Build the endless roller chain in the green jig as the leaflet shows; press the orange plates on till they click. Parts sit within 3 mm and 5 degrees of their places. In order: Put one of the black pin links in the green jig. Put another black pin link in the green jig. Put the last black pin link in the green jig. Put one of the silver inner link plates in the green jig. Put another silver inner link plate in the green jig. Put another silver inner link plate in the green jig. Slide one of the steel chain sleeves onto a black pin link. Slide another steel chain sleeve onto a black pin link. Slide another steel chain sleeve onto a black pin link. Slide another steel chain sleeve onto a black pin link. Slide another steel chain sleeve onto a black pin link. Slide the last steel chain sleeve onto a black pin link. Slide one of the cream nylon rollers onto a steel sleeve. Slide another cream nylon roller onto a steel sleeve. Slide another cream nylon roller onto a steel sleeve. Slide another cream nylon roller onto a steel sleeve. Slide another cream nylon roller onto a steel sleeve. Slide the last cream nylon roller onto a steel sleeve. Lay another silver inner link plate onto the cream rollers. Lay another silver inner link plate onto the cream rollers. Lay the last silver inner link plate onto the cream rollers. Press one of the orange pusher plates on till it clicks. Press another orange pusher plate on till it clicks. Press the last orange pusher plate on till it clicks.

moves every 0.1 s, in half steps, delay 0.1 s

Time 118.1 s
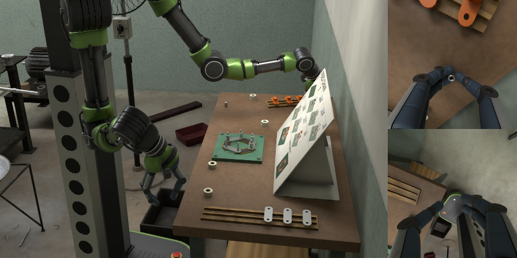C526 R475682513500600500406500467033t500474645i512524646m488524646e423663577 L617702691500600500592500540003t500513646i512494647m488492647e514648681

L499496502t500493498i500503498m500502498
L497486501
L497474498m500504499
L490454494
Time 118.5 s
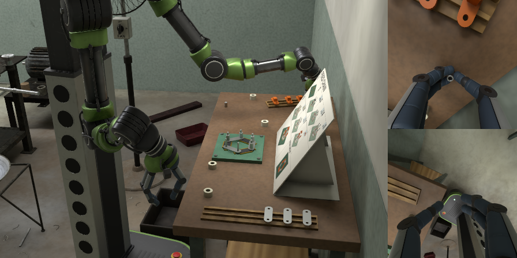C526 R475682513500600500406500467033t500474645i512524646m488524646e423663577 L617700691500600500592500540000t500510645i512495646m488490647e514648681

L479440484
L457440466
L438452449
L415470432
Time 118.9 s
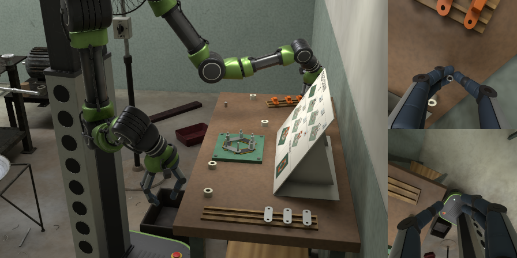C526 R475682513500600500406500467033t500474645i512524646m488524646e423663577 L611691686500600500592500540000t500510645i512495646m488491647e510651679

L404482423
L396490418
L395492415
L395492415
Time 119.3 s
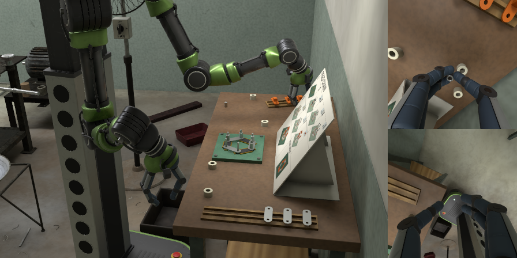C526 R475682513500600500406500467033t500474645i512524646m488524646e424663577 L594688673500600500592500540000t500510645i512495646m488491647e496657675

L395492415
L394492417
L394492417
L396492418
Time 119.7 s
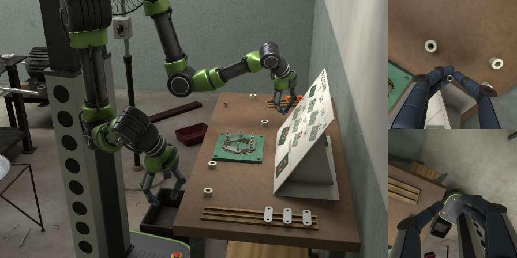C526 R475682513500600500406500467033t500474645i512524646m488524646e424663577 L576687658500600500592500540000t500510645i512495646m488491647e482661674

L397492416
L397494416
L395494415m500505498
L394494417
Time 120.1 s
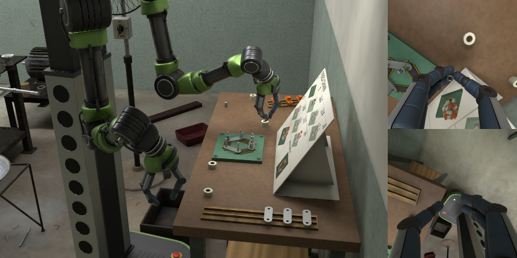C526 R475682513500600500406500467033t500474645i512524646m488524646e424663577 L559686644500600500592500540000t500510645i512495646m488491647e472663674

L394492417
L396492418
L396492418
L401494421
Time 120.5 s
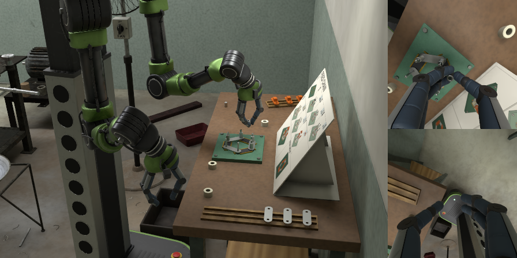C526 R475682513500600500406500467033t500474645i512524646m488524646e424663577 L541685629501600500592499540000t500510645i512495646m488491647e466663676

L406494424
L422500437
L438506449
L461514468
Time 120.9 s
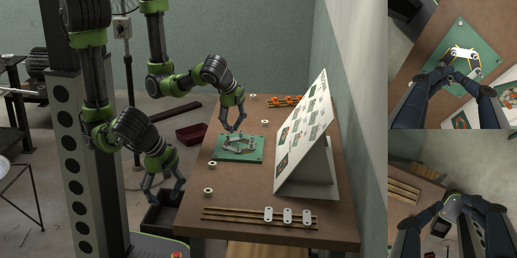C526 R475682513500600500406500467033t500474645i512524646m488524646e424663577 L528684619501600500592499540000t500510645i512495646m488491647e465663676

L479516484
L492512497
L497506501
hold
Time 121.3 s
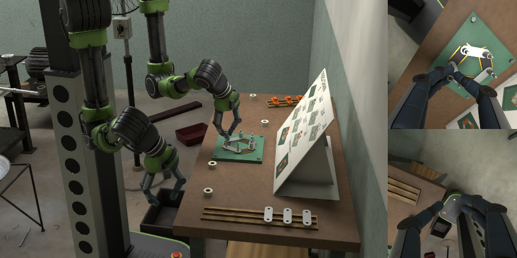C526 R475682513500600500406500467033t500474645i512524646m488524646e424663577 L524687616500600500592500540000t500510645i512495646m488491647e465663676

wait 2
L499500502
L500502504
L500506504
L500508504
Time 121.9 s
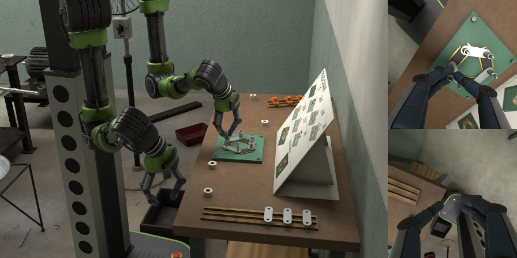C526 R475682513500600500406500467033t500474645i512524646m488524646e424663577 L524687616500600500592500540000t500510645i512495646m488491647e465663676

L498510503t500497499m500506497
L499512502
L499512502
L499512502
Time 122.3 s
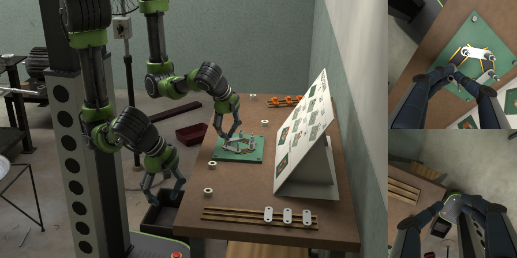C526 R475682513500600500406500467033t500474645i512524646m488524646e424663577 L524690616500600500592500540000t500510645i512495646m488492646e464663677

L499512502
L499512502
L499512502
L499512502
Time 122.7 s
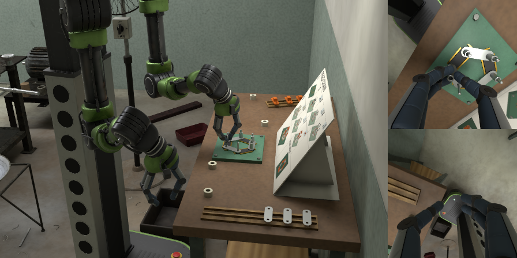C526 R475682513500600500406500467033t500474645i512524646m488524646e424663577 L524692616500600500592500540000t500510645i512495646m488492646e464663678

L499512502501500498500
L499512502
L499512502
L499512502
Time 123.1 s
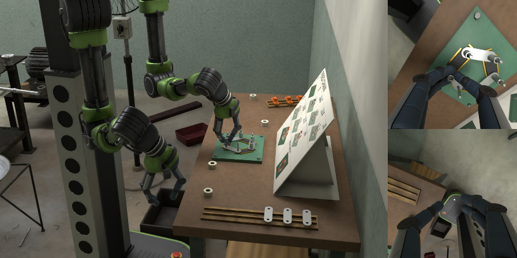C526 R475682513500600500406500467033t500474645i512524646m488524646e424663577 L524694616500600500592500540000t500510645i512495646m488492646e463663678

L497512501
L497512501
L499510502
Lt500496499i500501500m500504499
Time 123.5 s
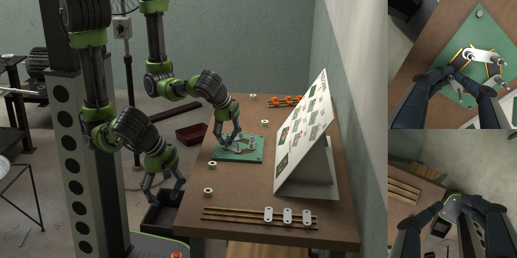C526 R475682513500600500406500467033t500474645i512524646m488524646e424663577 L524696616500600500592500540000t500511645i512495646m488492646e463663679

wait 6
L499502502
hold
hold
L499500502t500498499m500502499
L499498502t500501500i500500501m500501500
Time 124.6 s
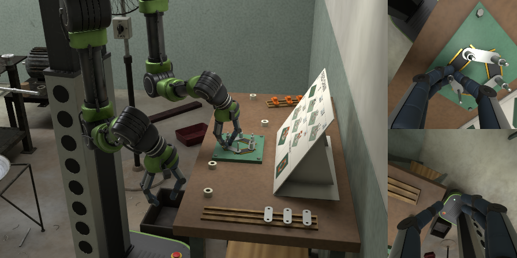C526 R475682513500600500406500467033t500474645i512524646m488524646e424663577 L524696616500600500592500540000t500510646i512495647m488491646e463663679

Lt500502500i500498500m500498500
Lt500503500i500497500m500497500
Lt500504500i500495500m500496500
Lt500505500i500490500m500494500
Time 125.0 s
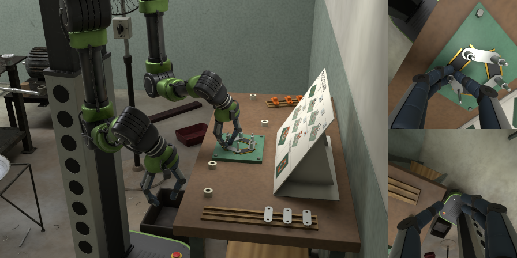C526 R475682513500600500406500467033t500474645i512524646m488524646e424664577 L524696616500600500592500540004t500513646i512493647m488489647e463664679

Lt500503500i500490500m500494500
L497498501m500497500
L497488501i500498500
L498474503m500501500
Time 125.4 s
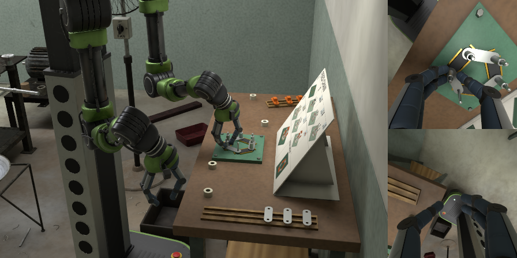C526 R475682513500600500406500467033t500474645i512524646m488524646e424663577 L524696616500600500592500540016t500516646i512483647m488484647e463663679

L499454506
L499444513500496500500
L500446538500488500500
L502460568500478500500
